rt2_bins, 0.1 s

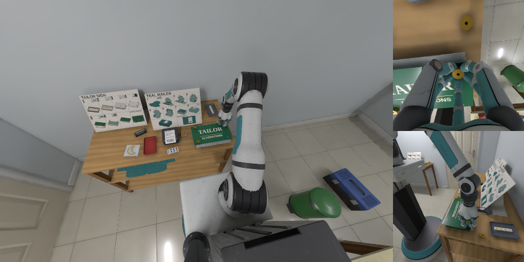R 622 -174 870, 1 -1 -100, -88 -48 0, 21, tips 0 -20 147, 18 -5 147, 11 15 147, -11 15 146, -18 -6 147. Base. Head -11 55. Camera 14 171 1713, 56 -11 -82, -20 -98 0

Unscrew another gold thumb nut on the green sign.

0 128 128 128 128 128 167 246 128 128 128 127 128 128 128 127 127 128 127 128 129 128 128 128 128 128 128 128
